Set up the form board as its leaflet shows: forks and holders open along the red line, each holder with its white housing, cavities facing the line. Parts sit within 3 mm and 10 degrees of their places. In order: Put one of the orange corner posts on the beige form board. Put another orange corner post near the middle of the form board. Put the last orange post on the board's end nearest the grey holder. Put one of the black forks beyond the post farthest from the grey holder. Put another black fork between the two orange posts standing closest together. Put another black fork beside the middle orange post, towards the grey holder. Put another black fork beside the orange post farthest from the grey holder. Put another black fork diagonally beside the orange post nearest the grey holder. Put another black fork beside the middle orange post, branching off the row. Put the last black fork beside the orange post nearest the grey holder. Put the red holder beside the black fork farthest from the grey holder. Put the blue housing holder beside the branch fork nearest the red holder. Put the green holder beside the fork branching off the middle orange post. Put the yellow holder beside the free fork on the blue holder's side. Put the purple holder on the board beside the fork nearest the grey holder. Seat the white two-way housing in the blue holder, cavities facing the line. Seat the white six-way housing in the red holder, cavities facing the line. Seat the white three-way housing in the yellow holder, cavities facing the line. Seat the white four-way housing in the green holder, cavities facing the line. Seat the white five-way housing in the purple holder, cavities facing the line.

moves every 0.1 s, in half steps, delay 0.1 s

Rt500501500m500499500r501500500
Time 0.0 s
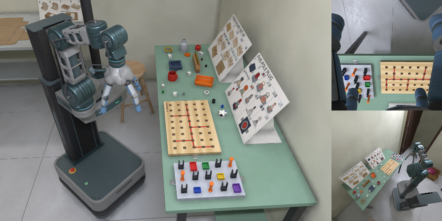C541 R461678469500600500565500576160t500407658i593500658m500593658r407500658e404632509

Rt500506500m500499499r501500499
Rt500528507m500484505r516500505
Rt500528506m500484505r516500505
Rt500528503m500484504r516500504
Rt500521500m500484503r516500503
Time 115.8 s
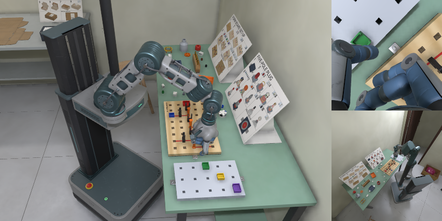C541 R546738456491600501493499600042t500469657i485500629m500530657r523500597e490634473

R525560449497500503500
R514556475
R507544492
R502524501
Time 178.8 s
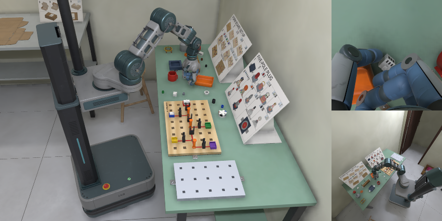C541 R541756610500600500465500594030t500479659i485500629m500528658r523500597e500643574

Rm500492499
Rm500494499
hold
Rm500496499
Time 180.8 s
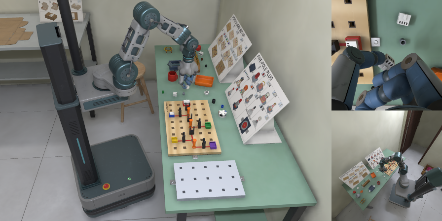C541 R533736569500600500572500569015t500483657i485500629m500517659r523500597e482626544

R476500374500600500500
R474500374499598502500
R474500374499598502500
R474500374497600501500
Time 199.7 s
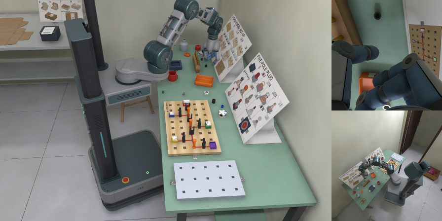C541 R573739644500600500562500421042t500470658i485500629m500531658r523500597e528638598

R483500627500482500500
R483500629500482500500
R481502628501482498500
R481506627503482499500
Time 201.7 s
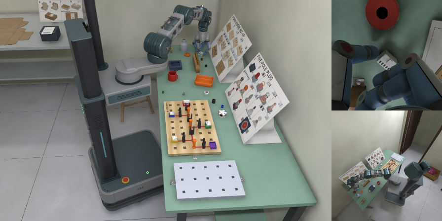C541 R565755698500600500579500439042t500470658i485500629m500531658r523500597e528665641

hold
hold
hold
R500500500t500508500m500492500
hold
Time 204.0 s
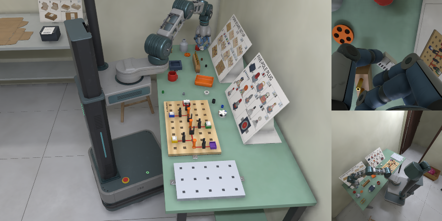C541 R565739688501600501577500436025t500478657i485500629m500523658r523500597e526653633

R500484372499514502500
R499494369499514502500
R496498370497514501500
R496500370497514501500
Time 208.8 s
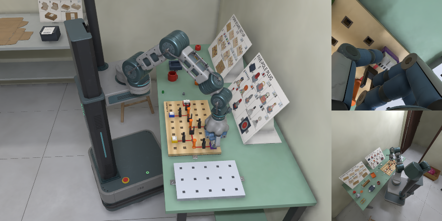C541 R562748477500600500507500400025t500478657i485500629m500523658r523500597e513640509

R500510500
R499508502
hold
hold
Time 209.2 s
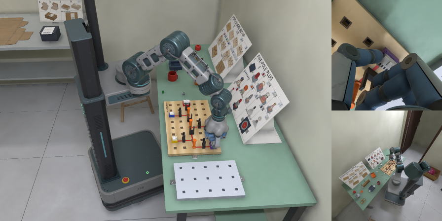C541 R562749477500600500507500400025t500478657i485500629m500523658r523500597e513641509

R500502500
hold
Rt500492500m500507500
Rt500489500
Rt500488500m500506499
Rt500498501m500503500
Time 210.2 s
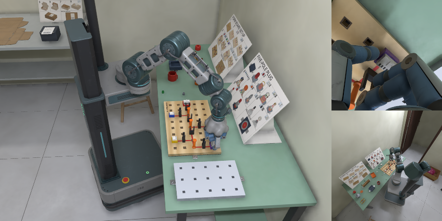C541 R562750477500600500507500400039t500471657i485500629m500529658r523500597e513641509

Rt500500501
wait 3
R500462500t500496500i518500516m500504500r488500531
R500422500t500484500i553500527m500515500r439500560
R499392502i549500523m500515500r435500558
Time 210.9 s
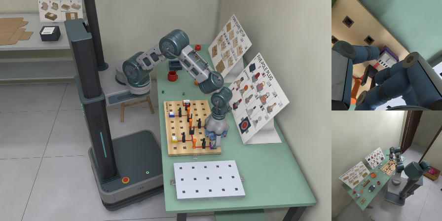C541 R562744477500600500507500400043t500469658i496500640m500531658r521500605e513639509

R496386505i535500510r441500541
R482394517i519500503r469500510e451460526
R463412534
R444438549m500501500
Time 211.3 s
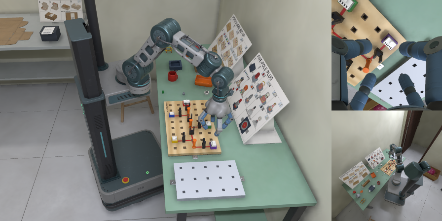C541 R559722480500600500508500400069t500456658i541500657m500544658r458500657e504630515

R437464557
R441484552
R453494541
R475500523
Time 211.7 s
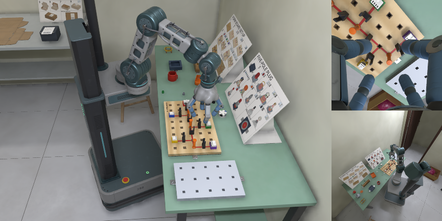C541 R547715490501600499508499400070t500456658i544500657m500544658r456500657e490622523

R491500508
R499500502
hold
hold
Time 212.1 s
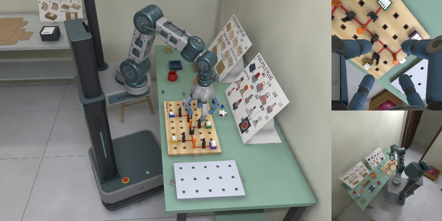C541 R545715492500600500507500400070t500456658i544500657m500544658r456500657e487621525

hold
hold
hold
hold
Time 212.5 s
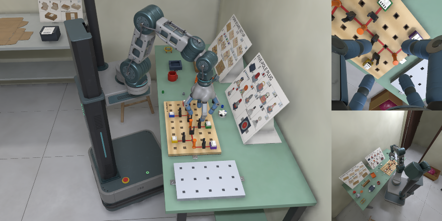C541 R545715492500600500507500400070t500456658i544500657m500544658r456500657e487621525

hold
hold
hold
hold
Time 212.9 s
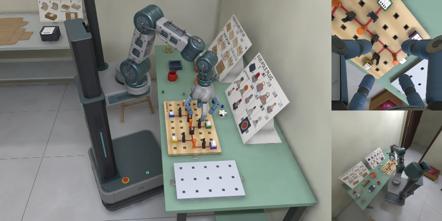C541 R545715492500600500508500400070t500456658i544500657m500544658r456500657e487621525

done
